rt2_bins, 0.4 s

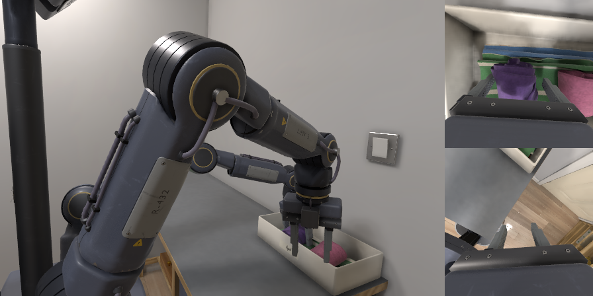R 482 -204 942, 8 0 -100, 64 -77 5, 52. L 721 75 803, 24 0 -97, 0 -100 0, 104. Base. Camera 79 -566 1231, 45 88 -14, 89 -45 4

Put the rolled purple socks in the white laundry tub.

0 128 128 128 128 128 128 134 127 128 130 128 128 128 14 128 128 128
